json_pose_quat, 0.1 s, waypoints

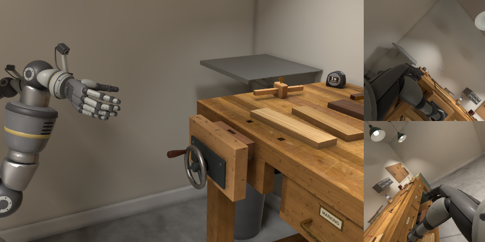R 565 -316 1087, 95 -22 -24, -24 -97 -5, 81, tips 13 -10 103, 18 89 104, 3 90 105, -11 90 102, -24 88 86. L 506 228 1004, 47 -88 4, -87 -47 -13, 81, tips 13 10 103, 18 -89 104, 3 -89 105, -11 -90 102, -24 -88 86. Camera 365 -1137 1335, 38 86 -35, 91 -41 -1
{"right": {"position": [0.565, -0.316, 1.087], "rotation": [0.057, 0.778, -0.110, 0.616], "gripper": 0.081, "thumb": [0.013, -0.010, 0.103], "index": [0.018, 0.089, 0.104], "middle": [0.003, 0.090, 0.105], "ring": [-0.011, 0.090, 0.102], "little": [-0.024, 0.088, 0.086]}, "left": {"position": [0.506, 0.228, 1.004], "rotation": [0.330, 0.570, -0.394, 0.641], "gripper": 0.081, "thumb": [0.013, 0.010, 0.103], "index": [0.018, -0.089, 0.104], "middle": [0.003, -0.089, 0.105], "ring": [-0.011, -0.090, 0.102], "little": [-0.024, -0.088, 0.086]}}

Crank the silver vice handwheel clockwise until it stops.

{"right": {"position": [0.596, -0.250, 0.999], "rotation": [-0.064, 0.840, -0.067, 0.535]}, "left": {"rotation": [0.330, 0.570, -0.395, 0.641]}}
